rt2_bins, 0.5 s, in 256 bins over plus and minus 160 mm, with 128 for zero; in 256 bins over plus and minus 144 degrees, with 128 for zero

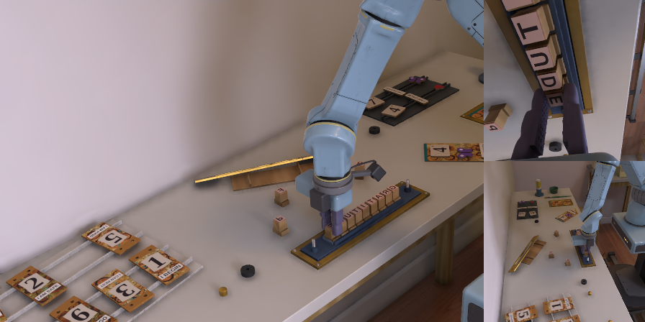R 437 230 41, 1 0 -100, -100 1 -1, 16. Camera -297 951 788, 70 -51 -50, -63 -77 -11

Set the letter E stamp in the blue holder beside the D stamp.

0 128 128 127 128 128 128 156
